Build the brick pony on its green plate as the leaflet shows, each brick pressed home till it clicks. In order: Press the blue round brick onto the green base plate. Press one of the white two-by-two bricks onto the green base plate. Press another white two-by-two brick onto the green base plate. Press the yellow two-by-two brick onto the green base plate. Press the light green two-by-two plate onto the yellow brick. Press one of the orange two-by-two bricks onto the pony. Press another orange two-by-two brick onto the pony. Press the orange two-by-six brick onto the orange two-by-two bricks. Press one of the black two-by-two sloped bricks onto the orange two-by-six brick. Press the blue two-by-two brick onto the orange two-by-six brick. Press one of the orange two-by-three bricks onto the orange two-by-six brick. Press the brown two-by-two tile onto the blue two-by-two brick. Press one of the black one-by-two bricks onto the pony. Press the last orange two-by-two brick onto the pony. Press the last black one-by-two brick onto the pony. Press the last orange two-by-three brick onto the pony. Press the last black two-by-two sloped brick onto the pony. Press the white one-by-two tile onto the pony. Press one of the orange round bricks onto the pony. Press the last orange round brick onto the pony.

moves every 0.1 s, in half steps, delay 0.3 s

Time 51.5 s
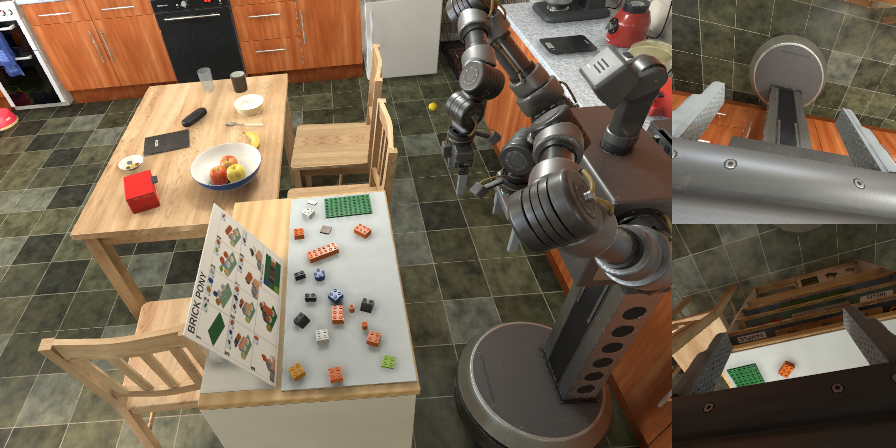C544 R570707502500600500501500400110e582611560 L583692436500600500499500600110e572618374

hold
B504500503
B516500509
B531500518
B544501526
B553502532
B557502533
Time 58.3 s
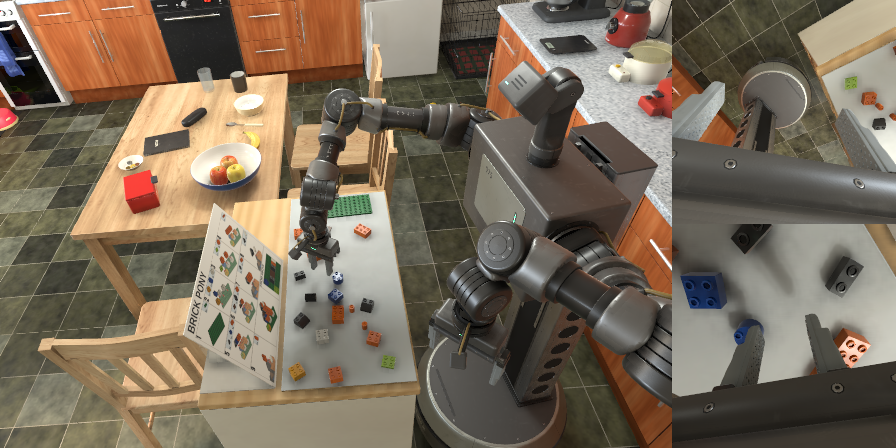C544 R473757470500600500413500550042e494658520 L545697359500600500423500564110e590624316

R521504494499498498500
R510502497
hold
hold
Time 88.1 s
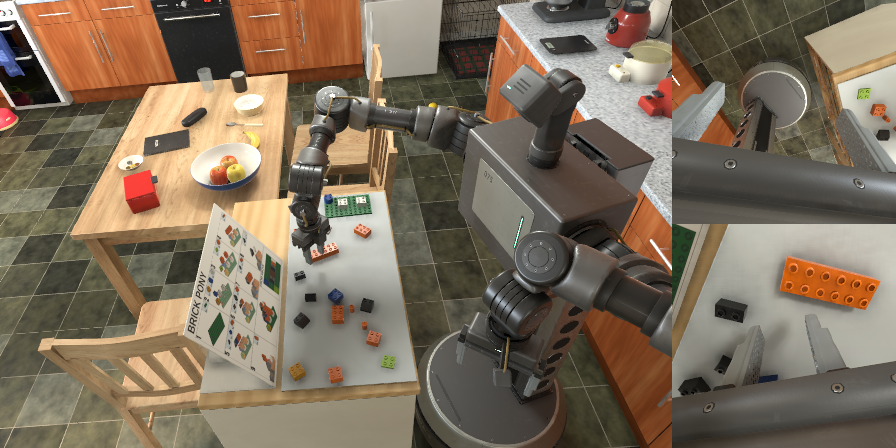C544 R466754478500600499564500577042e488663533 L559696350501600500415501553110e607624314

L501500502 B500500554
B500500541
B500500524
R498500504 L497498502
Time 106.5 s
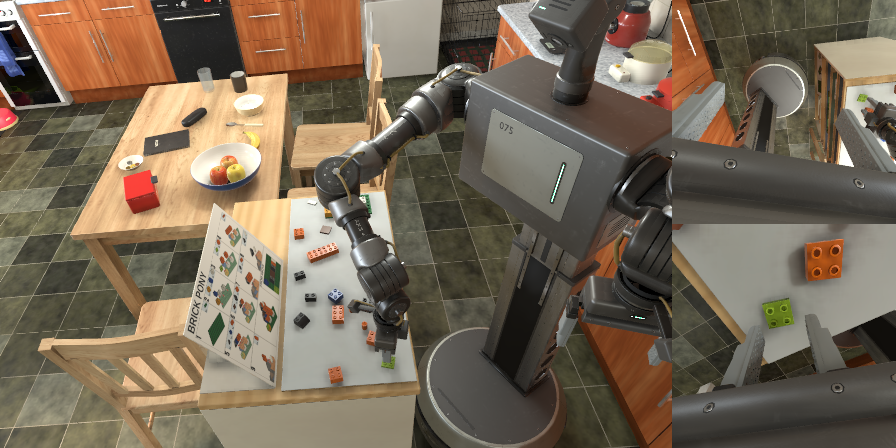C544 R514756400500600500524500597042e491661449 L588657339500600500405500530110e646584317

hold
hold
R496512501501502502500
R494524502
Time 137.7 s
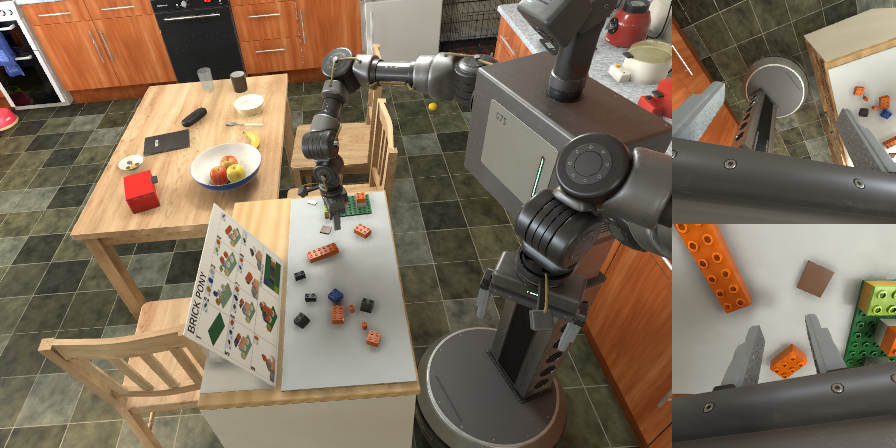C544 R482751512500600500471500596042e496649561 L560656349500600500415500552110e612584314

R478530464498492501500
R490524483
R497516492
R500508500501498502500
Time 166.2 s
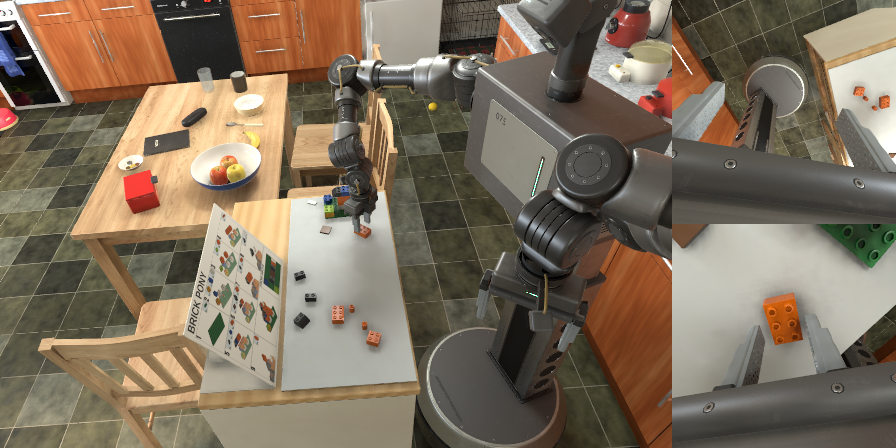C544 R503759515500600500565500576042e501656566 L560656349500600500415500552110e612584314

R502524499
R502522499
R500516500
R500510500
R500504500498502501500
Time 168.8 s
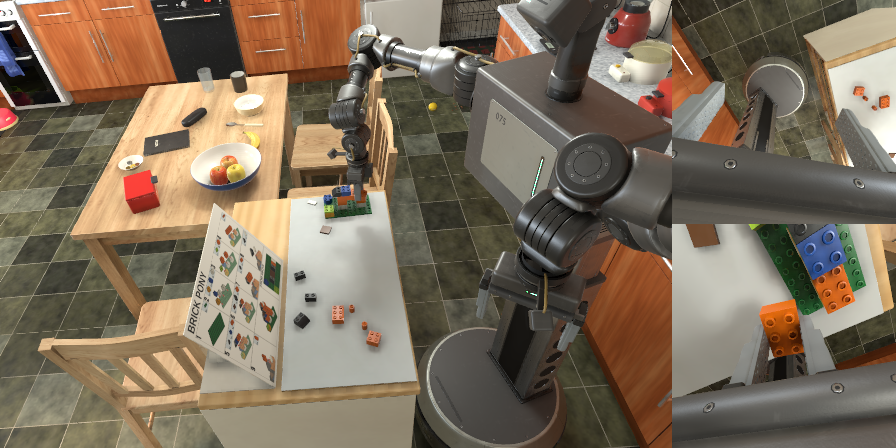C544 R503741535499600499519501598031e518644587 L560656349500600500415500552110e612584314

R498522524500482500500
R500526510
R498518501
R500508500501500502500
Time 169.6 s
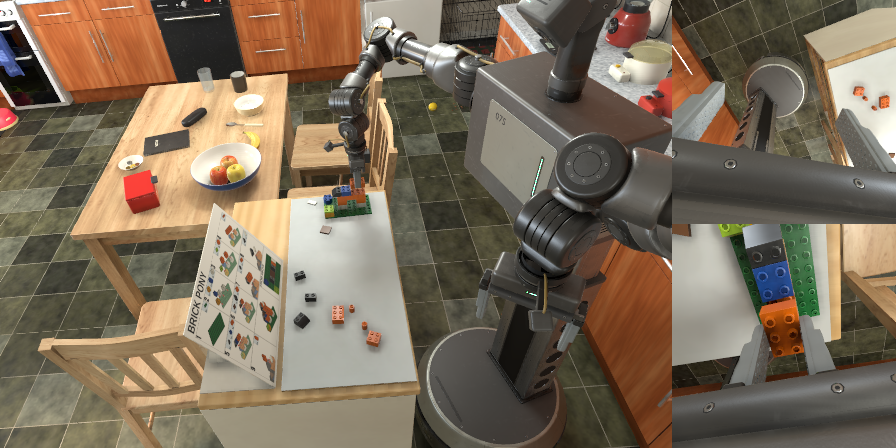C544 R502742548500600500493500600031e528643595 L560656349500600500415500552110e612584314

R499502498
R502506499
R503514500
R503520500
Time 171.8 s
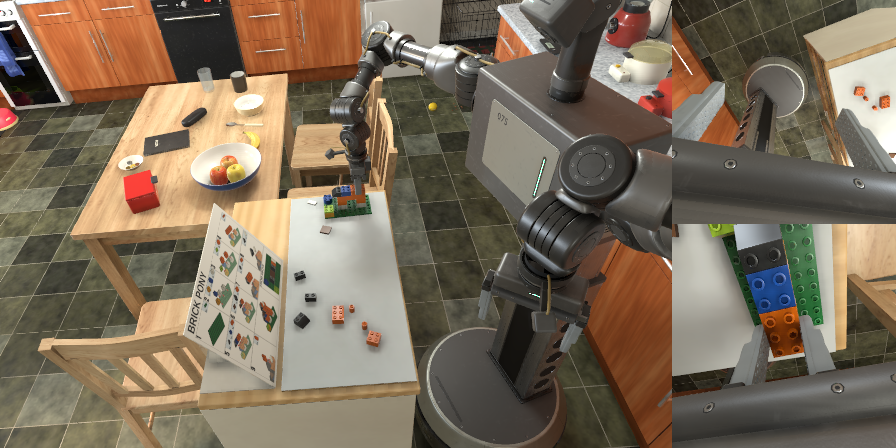C544 R502749548499600500493500600031e526645593 L561657349500600500415500552110e612584314

hold
hold
hold
hold
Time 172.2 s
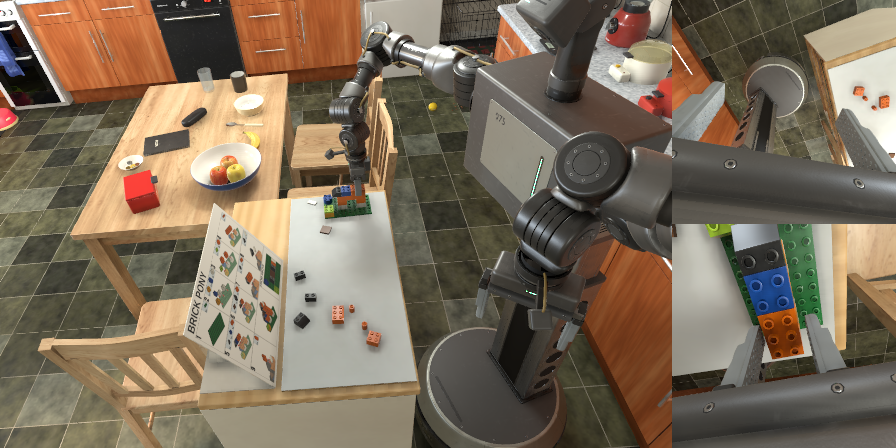C544 R502749549500600500493500600042e526646593 L560656349500600500415500552110e612584314

R500478500
R499458498500502500500
R492450489500506500500
R480458477502510499500
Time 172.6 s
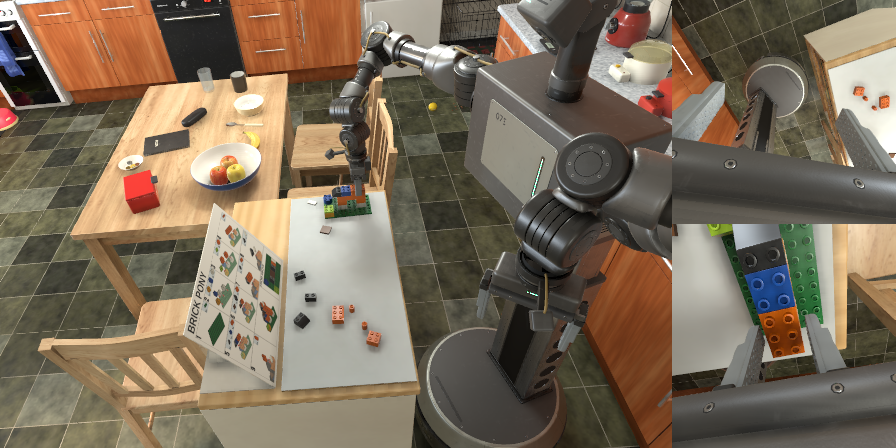C544 R502749548500600500493500600042e526645593 L560656349500600500415500552110e612584314

R457474460502516499500e449486468
R441494444500520500500
R428512431500522500500
R426524428500524500500
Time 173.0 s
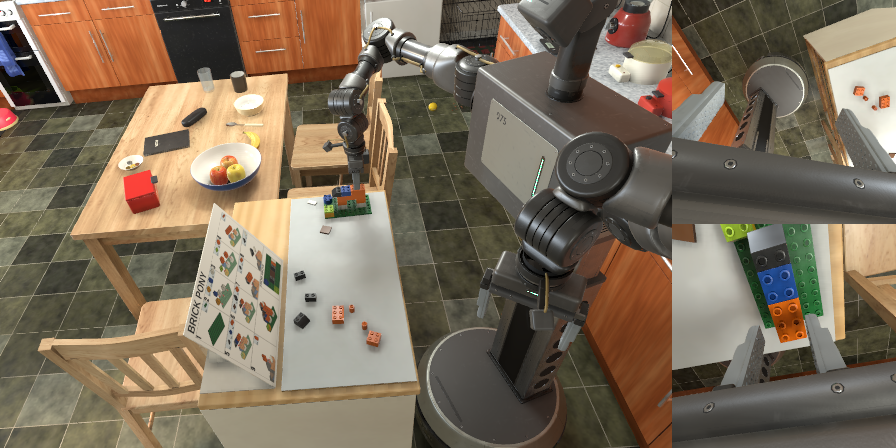C544 R500740546500600500497500600042e526643593 L561656349500600500415500552110e612584314

R427534430500524500500
R432542433500524500500
R446550445500520500500
R460556460500518500500
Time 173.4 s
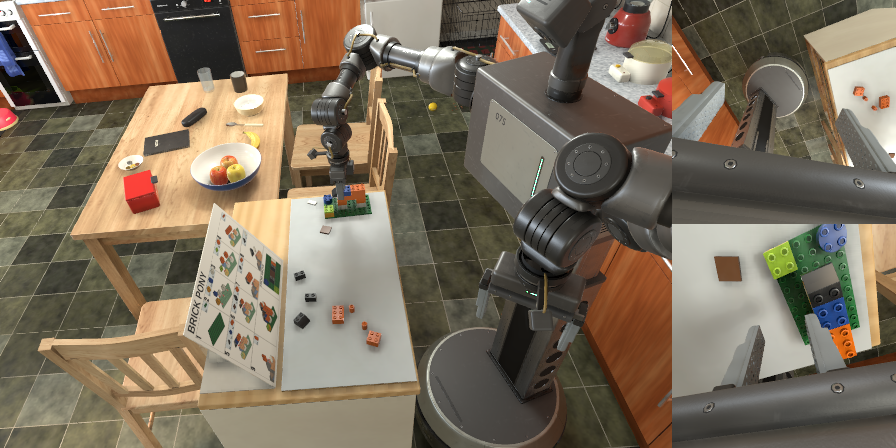C544 R487741534500600500513500599042e511643581 L560656349500600500415500552110e612584314

R476554478500516503500e478524464
R487546490500512503500e489520478
R495532496
R500518500500502500500
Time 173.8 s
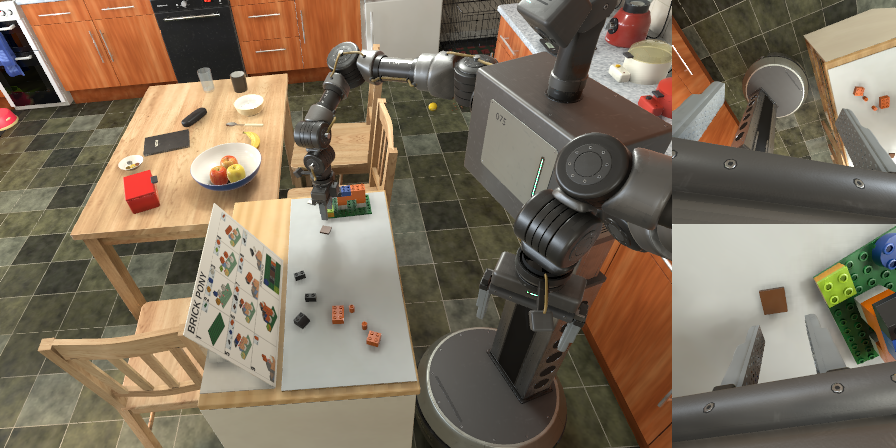C544 R475751522501600500528500596042e500649567 L560656349500600500415500552110e612584314

R500508500
R500502500
hold
hold
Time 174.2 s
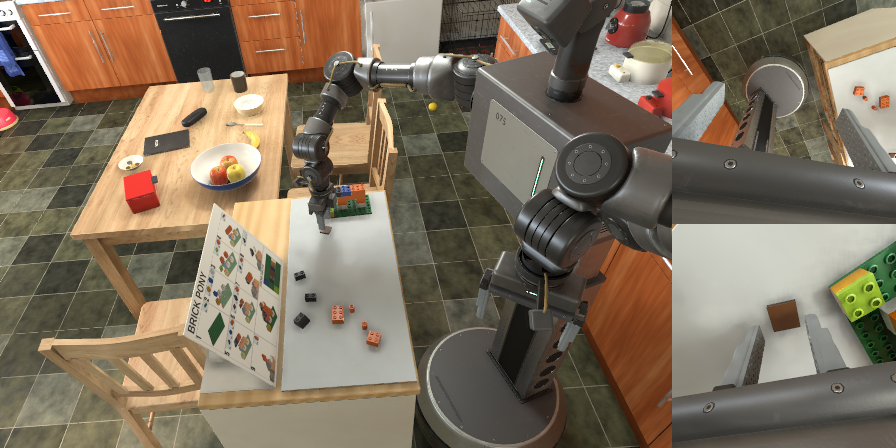C544 R473759521500600500533500594042e498653563 L560656349500600500415500552110e612584314

R502512499
R502524499
R502532499
R500528500
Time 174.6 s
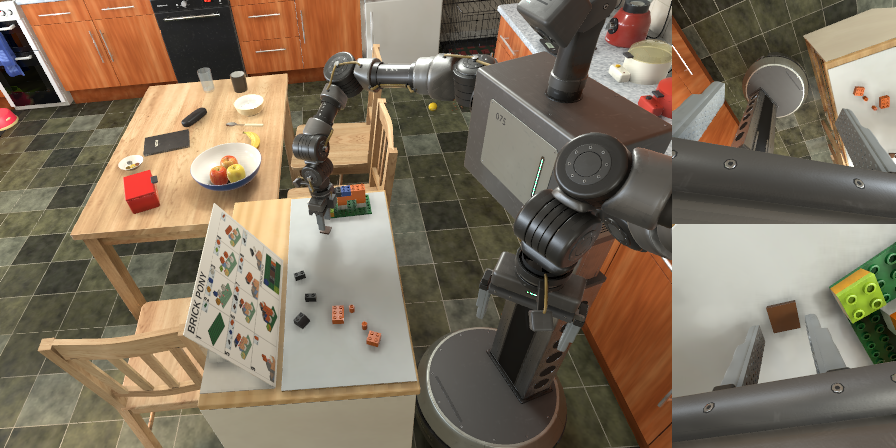C544 R473759521500600500533500594042e498653563 L560656349500600500415500552110e612584314

R500520500
R501512502
hold
R500502500
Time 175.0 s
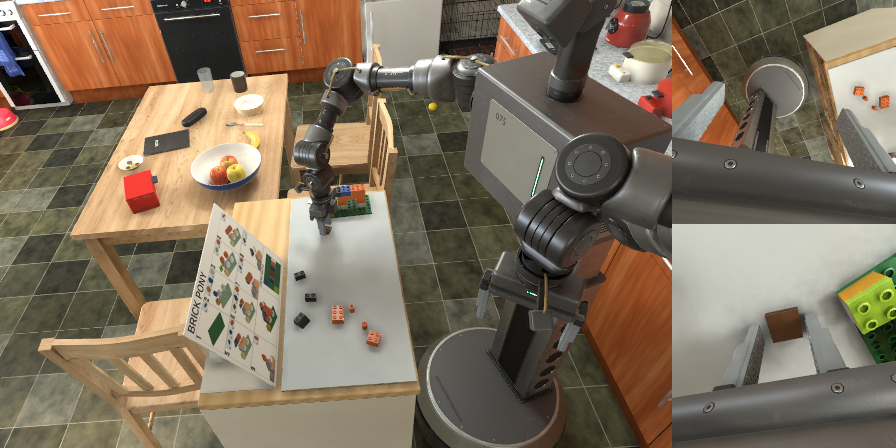C544 R473765520500600500533500594042e497656561 L560656349500600500415500552110e612584314

R500500500500500500460
hold
hold
hold
hold
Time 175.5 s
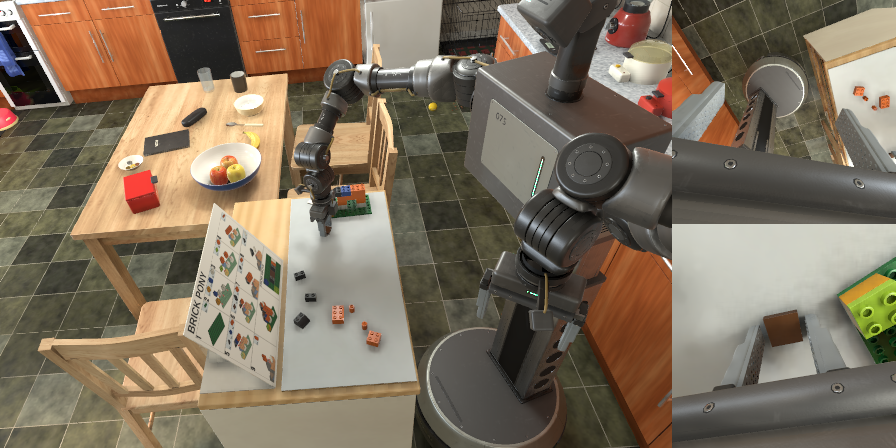C544 R473766520500600500533500594042e497657561 L560656349500600500415500552110e612584314

hold
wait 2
R500476500500496500500
R502450503500492500500
R510422513500484500500
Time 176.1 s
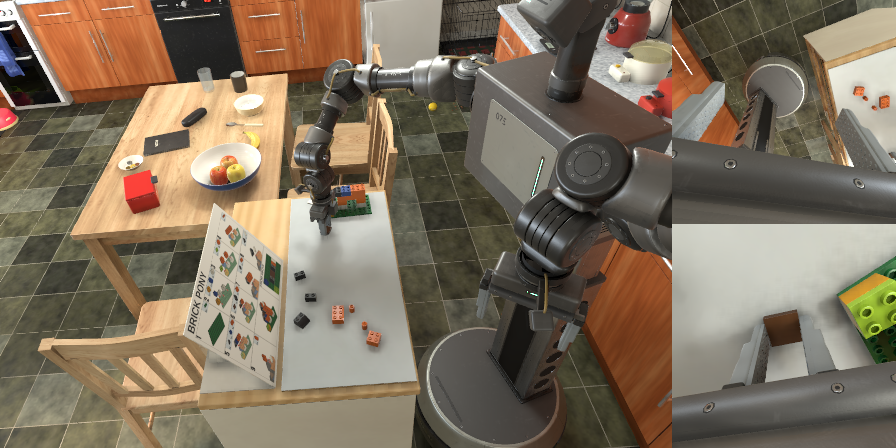C544 R473766520500600500533500594031e497657561 L560656349500600500415500552110e612584314

R520410527500478500500
R533414548500474500500
R545426566500474500500
R553444578500474497500
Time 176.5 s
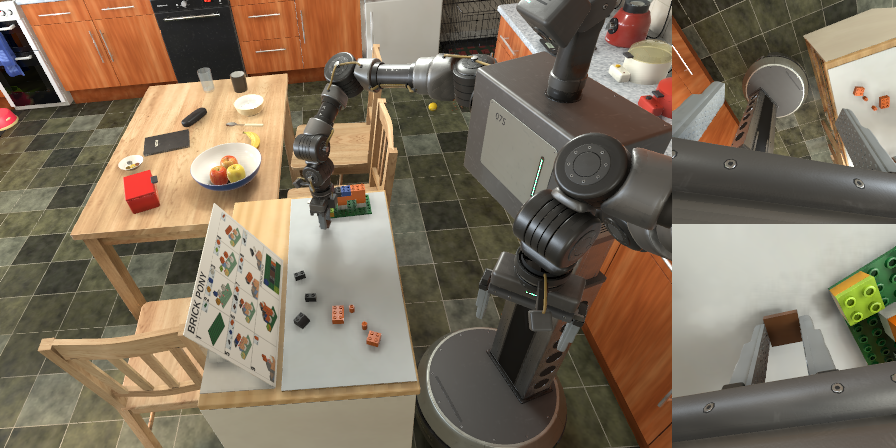C544 R474757521500600500527500596031e499652565 L560656349500600500415500552110e612584314

R554458582500474497500
R551474574500476500500
R542488563500482500500
R528510541502488499500
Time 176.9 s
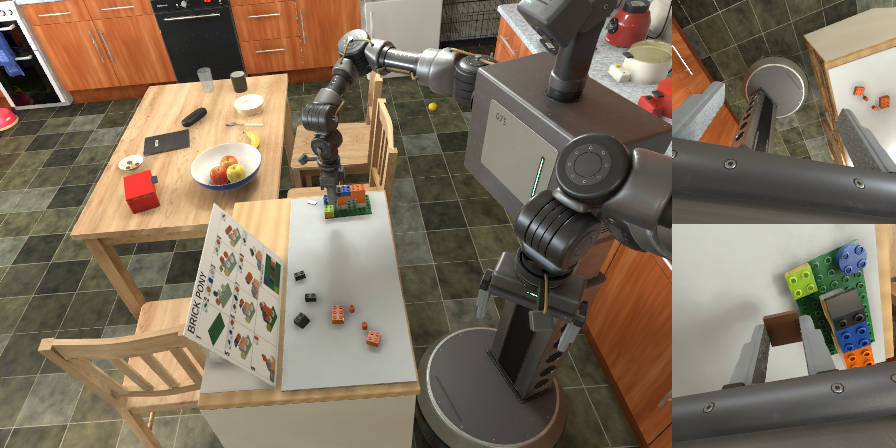C544 R482741533499600500509500600031e510643580 L560656349500600500415500552110e612584314

R515526524502490499500
R506528508e501504502
R501520502e495500496
hold
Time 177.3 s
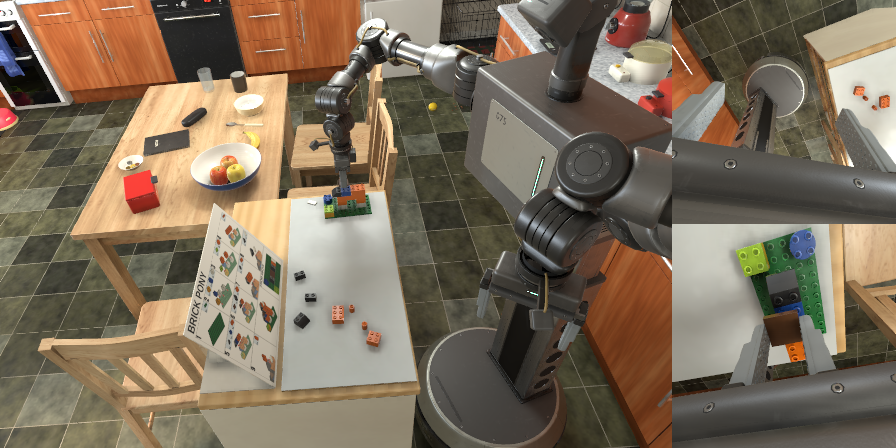C544 R491739547500600500496500600031e522642591 L561656349500600500415500552110e612584314

R500502500
hold
hold
hold
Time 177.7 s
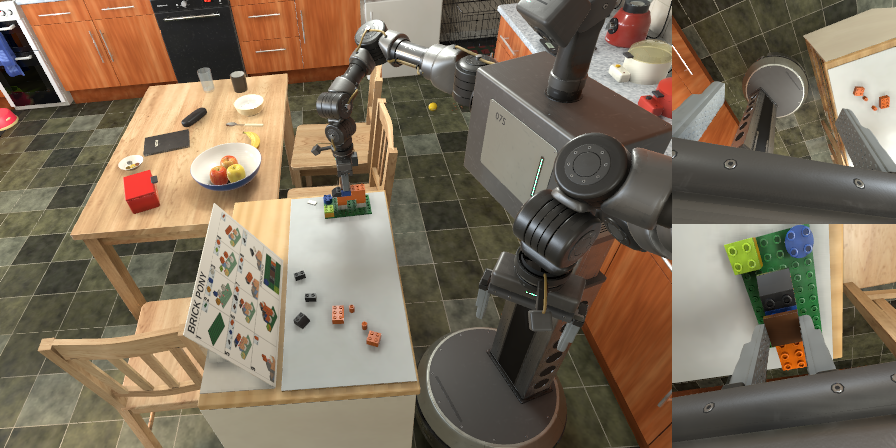C544 R492743548500600500493500600031e522643590 L560656349500600500415500552110e612584314

R500504500
R500506500
R500508500
R500506500
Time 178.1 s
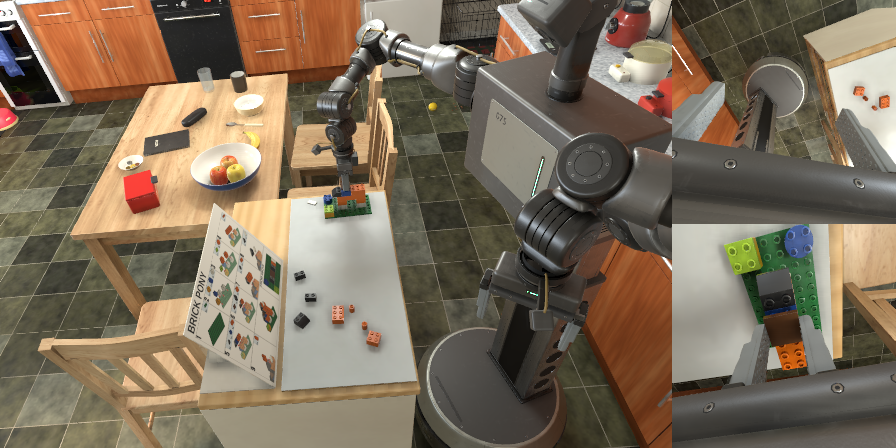C544 R492743548500600500493500600031e522643590 L560656349500600500415500552110e612584314

R500508500
R500512500
R500518500
R500522500
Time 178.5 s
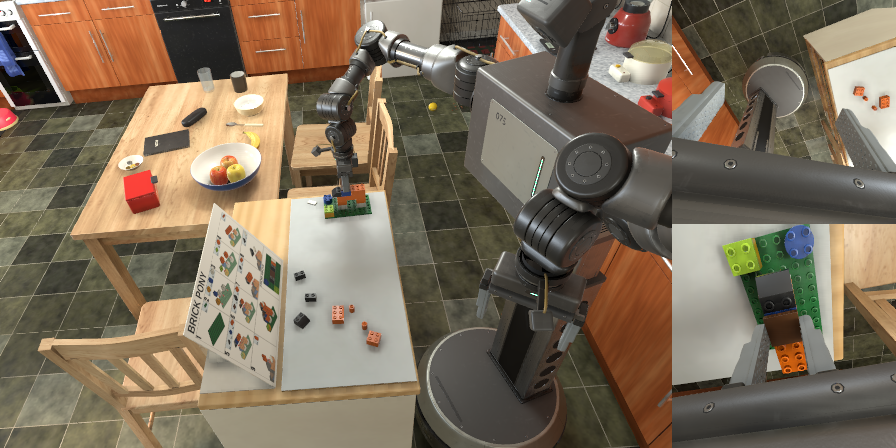C544 R492744548500600500493500600031e521643590 L560656349500600500415500552110e612584314

R501518502
hold
R501518502
hold
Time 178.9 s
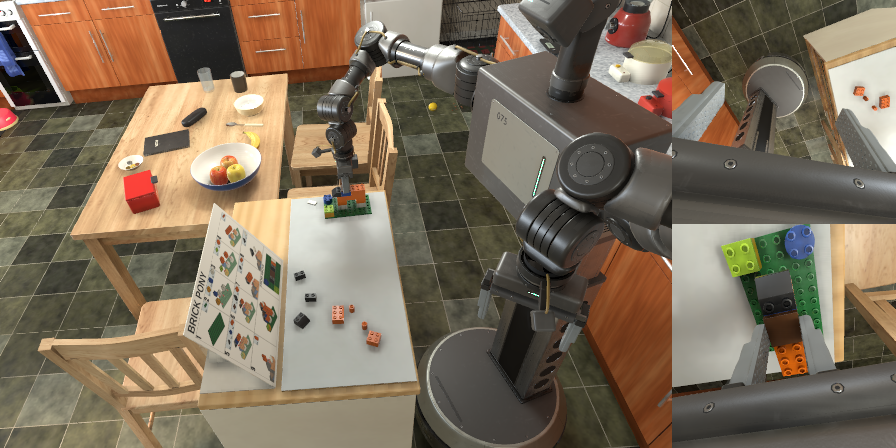C544 R492745548500600500493500600031e521644590 L561656349500600500415500552110e612584314

hold
R501510502
R501504502499500498510
R501502502
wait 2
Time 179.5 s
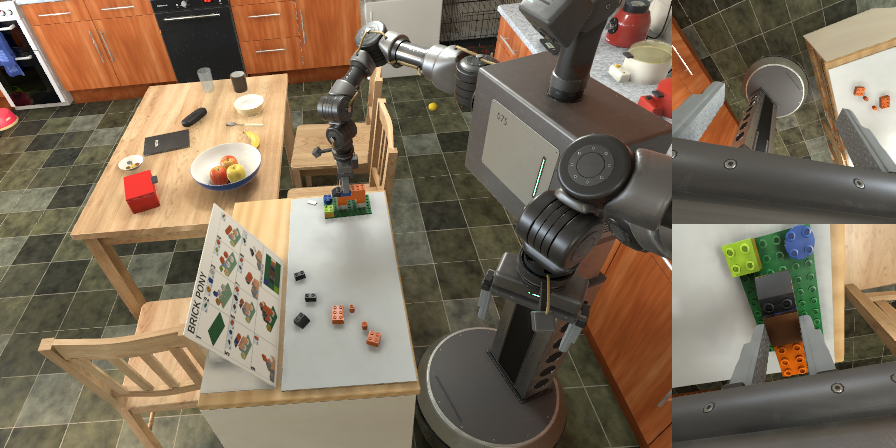C544 R492745548499600500493500600031e521644590 L561657349500600500415500552110e612584314

hold
hold
hold
hold
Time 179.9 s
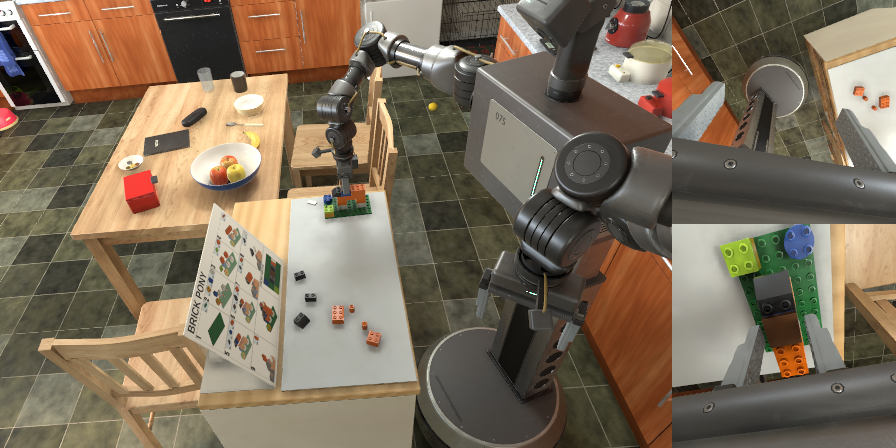C544 R492746548500600500493500600041e521644590 L560656349500600500415500552110e612584314

hold
hold
R499482496500504500500
R494466489500508500500
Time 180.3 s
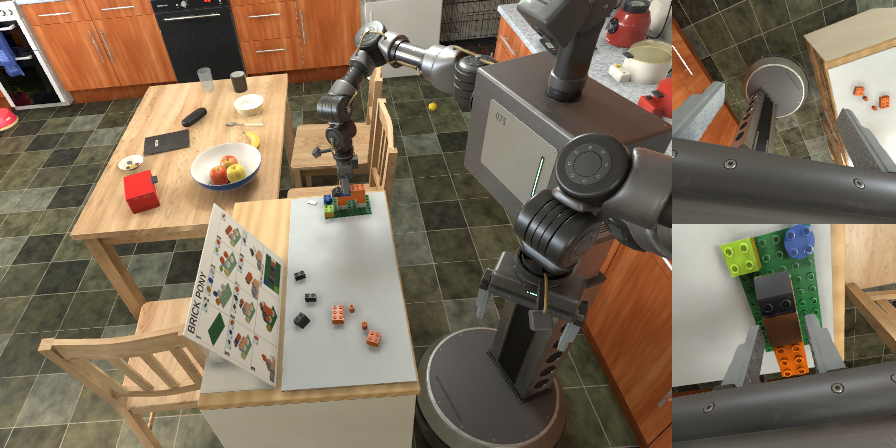C544 R492746548500600500493500600041e521644590 L560656349500600500415500552110e612584314

R484466469500516500500
R474480449500524500500
R466496431500532500500
R461506422500536500500e432498439
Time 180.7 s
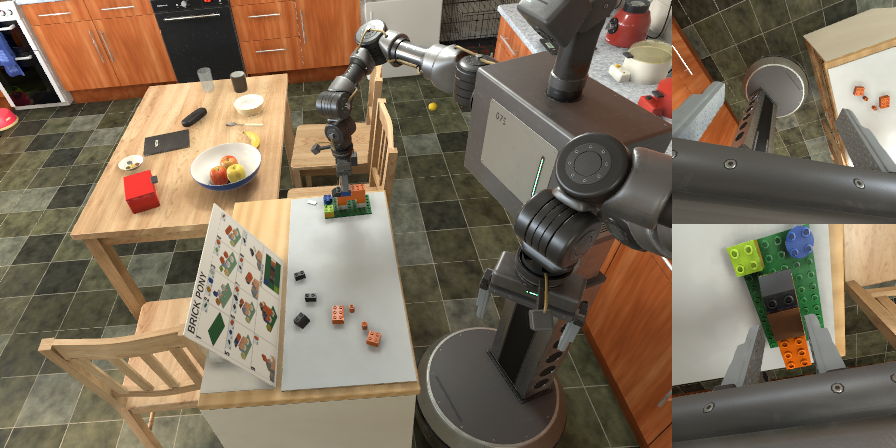C544 R491741546500600500497500600041e522643590 L560656349500600500415500552110e612584314

R459512418500538500500
R458514417500538500500
R462516419500538500500
R462516419500538500500
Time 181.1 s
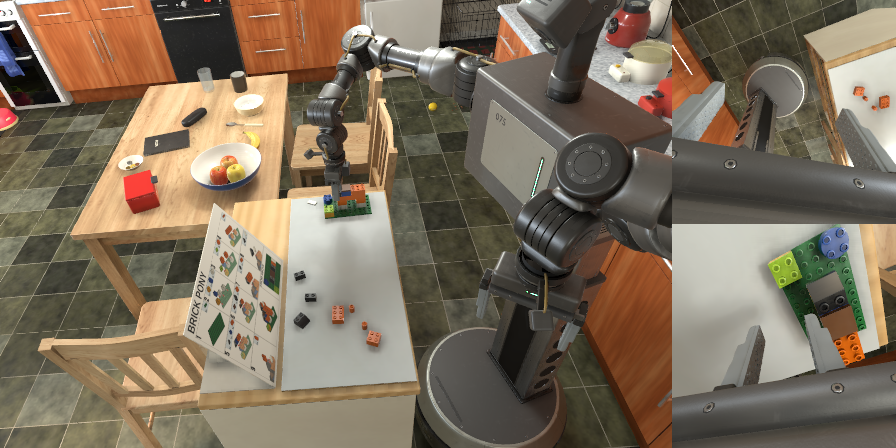C544 R485741534500600500517500599041e511642581 L560656349500600500415500552110e612584314

R460516420500538500500
R459516418498538501500
R459516418500538500500
R459514418500538500500
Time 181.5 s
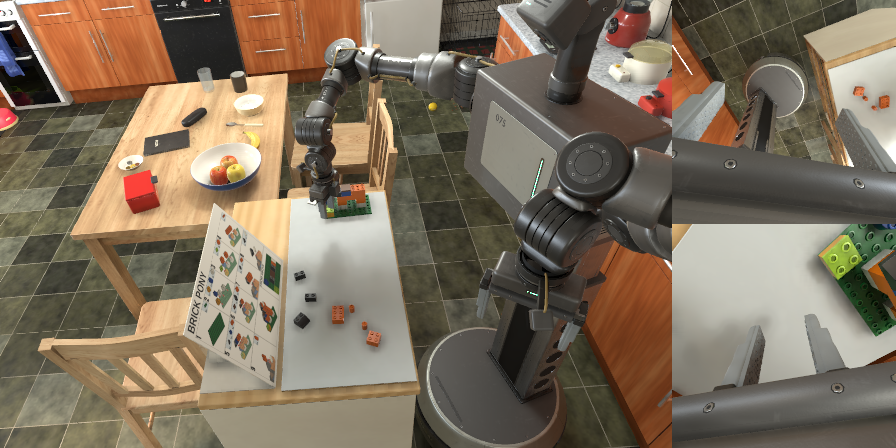C544 R476744515500600500546500589041e498645566 L560656349500600500415500552110e612584315

R460516420500536500500
R460516417498536501500
R462516419498538501500
R460518420498538501500
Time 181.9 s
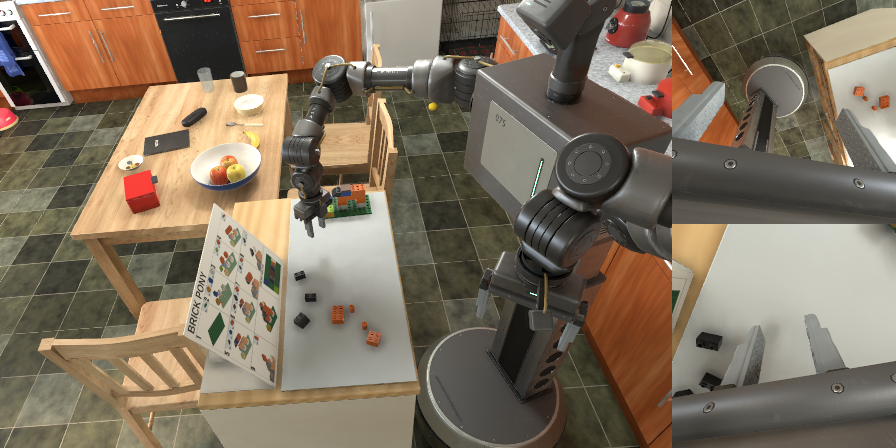C544 R467747499500600500568500573041e490649549 L560656349500600500415500552110e612584315

R462522426500536500500
R465526434501532502500
R474530449501528502500
R486532468500520500500
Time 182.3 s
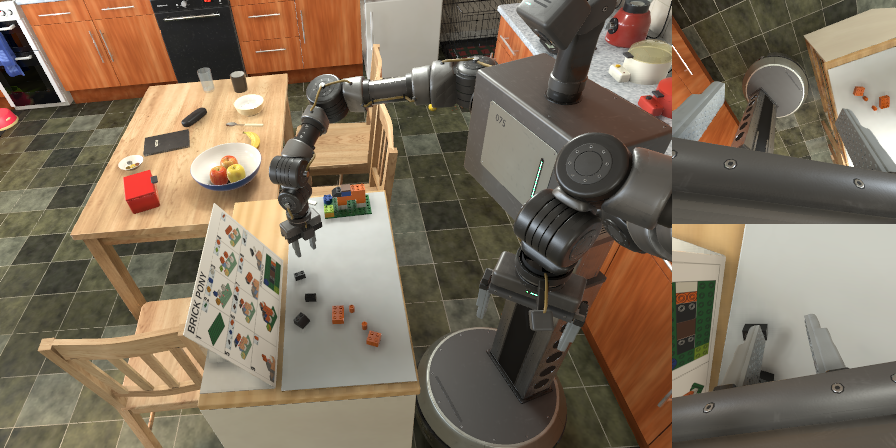C544 R459751482500600499585500553041e486653532 L560656349500600500415500552110e612584314

R491526484498512501500
R496518495498506501500
hold
hold
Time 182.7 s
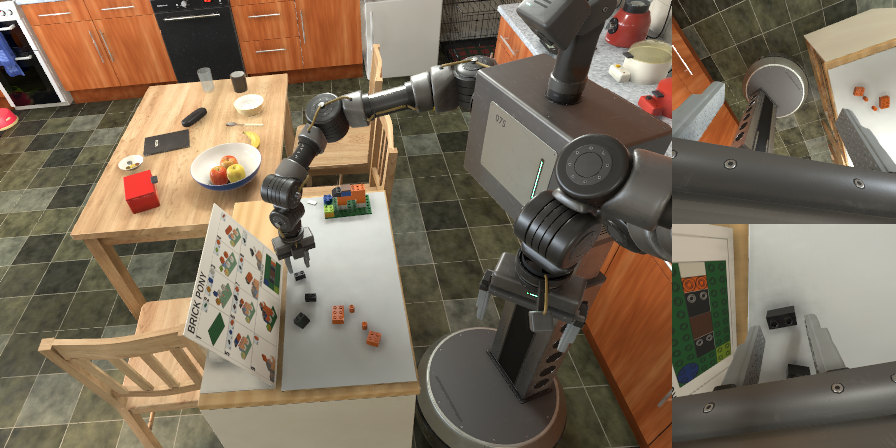C544 R455756473501600500593500538041e485659517 L560656349500600500415500552110e612584314

hold
R500510500
R500518500
R502524499
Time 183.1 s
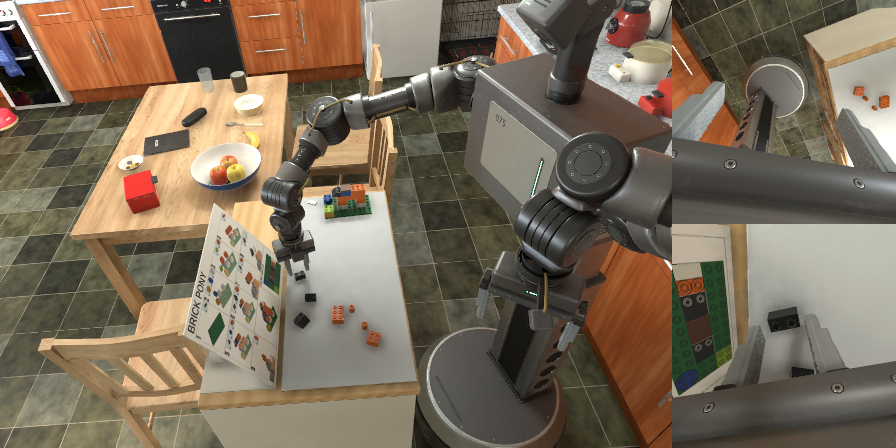C544 R454759472500600499594500535041e485661516 L560656349500600500415500552110e612584314

R500522500
R500516500
R500510500
hold
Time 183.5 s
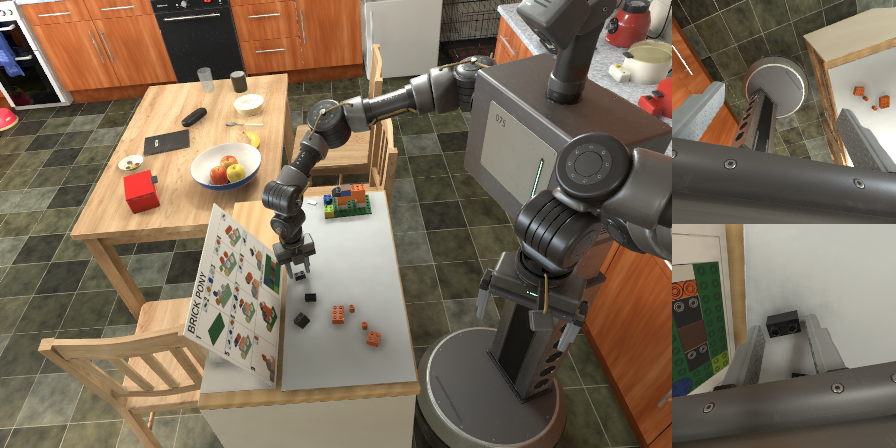C544 R454762472500600499594500535041e486663515 L560656349500600500415500552110e612584314

hold
hold
R500500500501500502460
hold
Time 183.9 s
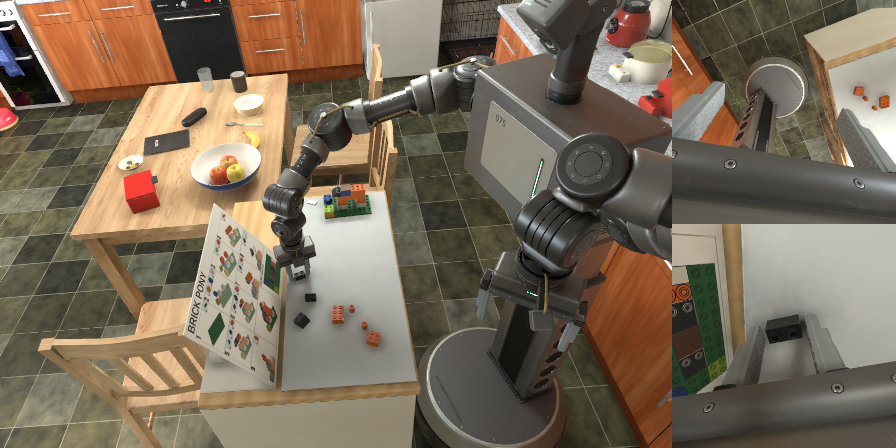C544 R454764472500600499594500535041e486665514 L560656349500600500415500552110e612584314

hold
hold
hold
hold
hold
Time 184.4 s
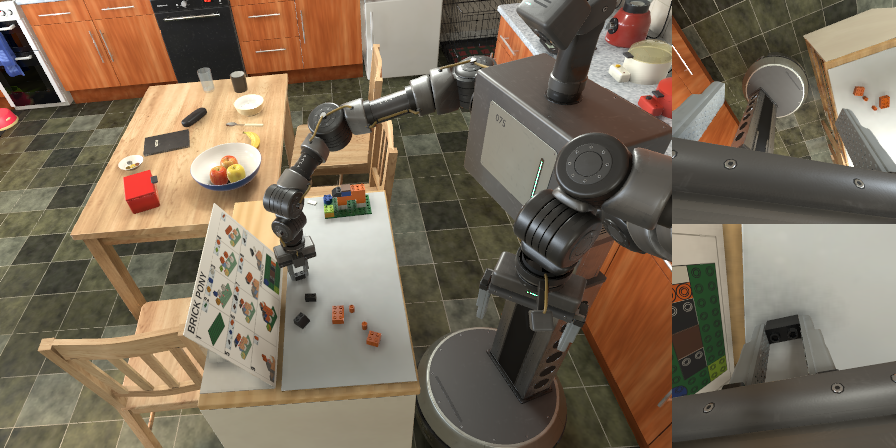C544 R454764472499600500594501535031e486665514 L560656349500600500415500552110e612584314

hold
R504480505500496500500
R508460514500490500500
R520450533499478498500
R532454556499470498500
R542460576500464500500
R547466582502462499500
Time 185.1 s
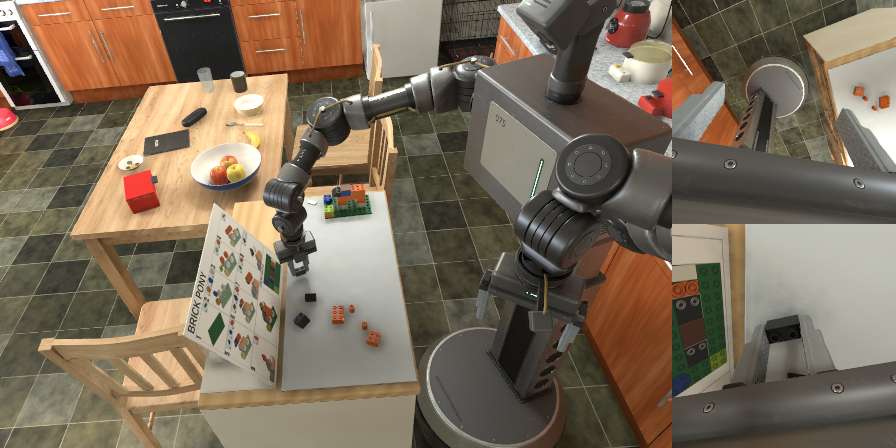C544 R455759474499600500592501540031e485662517 L560656349500600500415500552110e612584314

R548470584502462499500
R550474583502462499500
R547474582500462500500e528470587
R548472584499460498500e533468588
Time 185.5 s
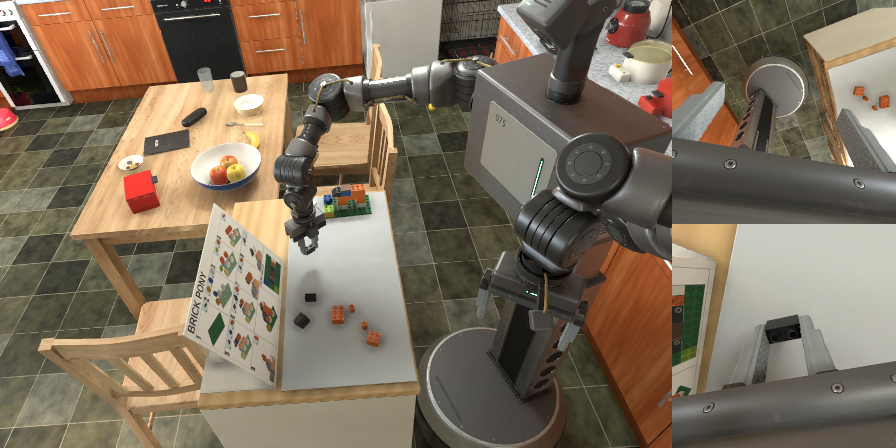C544 R464751489499600500578501562031e486655535 L560656349500600500415500552110e612584314

R548474584499462498500
R549474586502462499500
R548474584502462499500
R548474581500462500500
